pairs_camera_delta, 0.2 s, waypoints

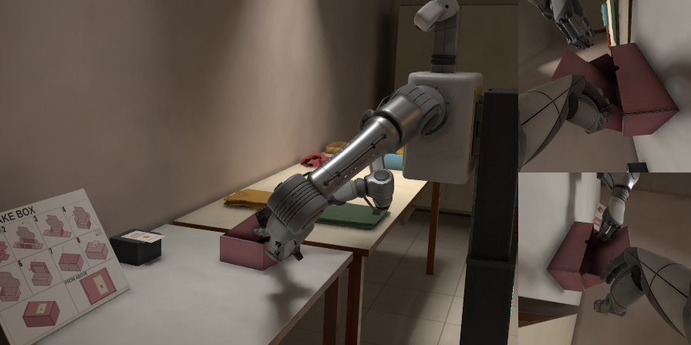R 180 109 2047, -74 33 59, -64 -8 -76, 43, tips 13 19 134, 25 78 136, 7 78 135, -12 79 131. L -8 174 1868, -79 29 55, -41 42 -81, 0, tips 19 -49 130, 26 -61 134, 7 -62 135, -11 -63 133. Base. Camera 1429, 2 -98 -19

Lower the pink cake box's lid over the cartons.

R: position x=-2 y=-8 z=+20 rotation rx=-3.5 ry=+4.7 rz=-5.9 grip=+5 thumb thumb_x=-1 thumb_y=-3 thumb_z=+0 index index_x=+0 index_y=+4 index_z=+0 middle middle_x=+0 middle_y=+4 middle_z=+0 ring ring_x=+0 ring_y=+4 ring_z=+0 | L: position x=+0 y=+0 z=+1 rotation rx=+0.0 ry=-0.1 rz=-0.1 thumb thumb_x=+6 thumb_y=-32 thumb_z=-21 index index_x=-5 index_y=+23 index_z=-12 middle middle_x=-1 middle_y=+7 middle_z=-3 ring ring_x=+0 ring_y=+3 ring_z=-1 | base forward=+0 left=+0 turn_left=+0.0
